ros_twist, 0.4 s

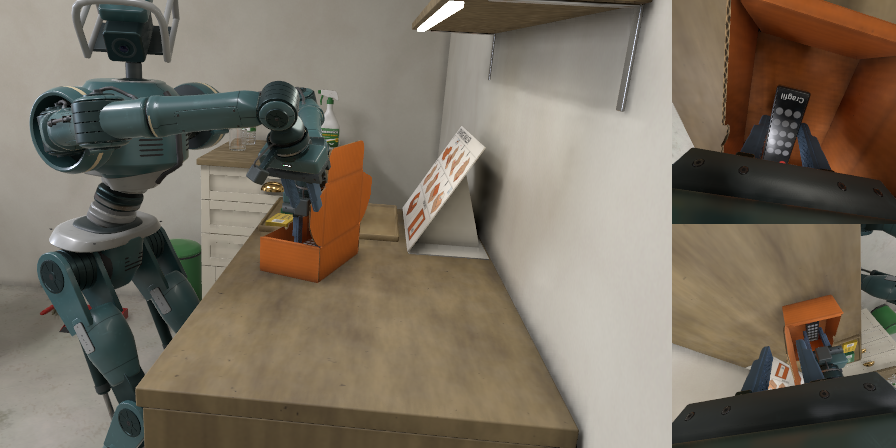R 597 -191 187, -1 52 -85, -100 -1 0, 34. L 516 -9 39, 0 0 -100, 100 2 0, 39. Base. Camera 1063 -1116 449, -38 88 -28, 91 41 5

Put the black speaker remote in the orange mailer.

right_twist: {linear: {x: 0.000, y: 0.000, z: 0.000}, angular: {x: 0.00, y: 0.00, z: 0.00}}
right_gripper: {position: 0.034}
left_twist: {linear: {x: 0.001, y: 0.001, z: -0.033}, angular: {x: 0.00, y: 0.00, z: 0.00}}
left_gripper: {position: 0.036}
cmd_vel: {linear: {x: 0.000, y: 0.000}, angular: {z: 0.000}}
